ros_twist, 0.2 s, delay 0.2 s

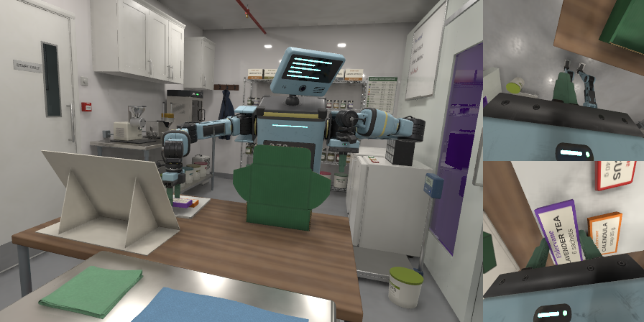R 573 -416 909, 1 1 -100, -100 -2 -1, 56. L 366 238 1057, -1 1 -100, 0 -100 -1, 0. Base. Camera 1628 86 1280, -96 -21 -17, -22 97 4

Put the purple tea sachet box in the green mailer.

right_twist: {linear: {x: -0.035, y: 0.078, z: 0.173}, angular: {x: 0.00, y: -0.02, z: 0.27}}
right_gripper: {position: 0.050}
left_twist: {linear: {x: 0.000, y: 0.000, z: 0.000}, angular: {x: 0.00, y: 0.00, z: 0.00}}
left_gripper: {position: 0.000}
cmd_vel: {linear: {x: 0.000, y: 0.000}, angular: {z: 0.00}}
